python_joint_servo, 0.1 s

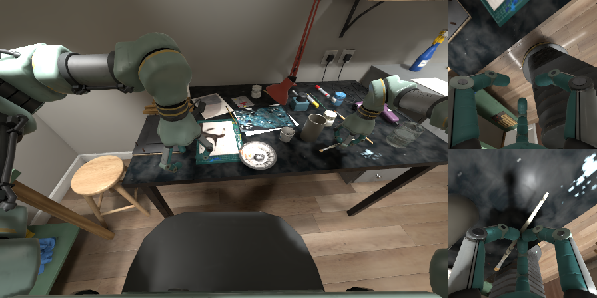R joints 99 53 -115 61 -104 92 -42, 559 -500 802, 0 0 -100, -94 -34 0, 4, tips 0 -14 132, 7 4 132, -7 4 132. L joints 105 30 -86 122 -110 113 -35, 379 97 940, 0 0 -100, -1 -100 0, 46, tips 0 31 133, 27 -15 133, -27 -15 132. Torso joints 243. Base. Head 0 47. Camera 106 -3 1277, 68 0 -74, -1 -100 0
right.servo_j([1.736, 0.927, -2.010, 1.065, -1.819, 1.614, -0.736])
right.gripper.move(0.004)
right.move_thumb(0.000, -0.014, 0.132)
right.move_index(0.007, 0.004, 0.132)
right.move_middle(-0.007, 0.004, 0.132)
left.servo_j([1.838, 0.532, -1.505, 2.136, -1.921, 1.977, -0.610])
left.gripper.move(0.046)
left.move_thumb(0.000, 0.031, 0.133)
left.move_index(0.027, -0.015, 0.133)
left.move_middle(-0.027, -0.015, 0.132)
torso.move(0.243)
base.move(0.000, 0.000, 0.000)
head.move(-0.008, 0.824)

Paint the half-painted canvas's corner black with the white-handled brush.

right.servo_j([1.873, 0.958, -2.040, 1.240, -1.888, 1.678, -0.780])
right.gripper.move(0.000)
right.move_thumb(0.000, -0.011, 0.131)
right.move_index(0.003, 0.002, 0.129)
right.move_middle(-0.003, 0.002, 0.129)
left.move_index(0.026, -0.015, 0.133)
left.move_middle(-0.026, -0.015, 0.133)
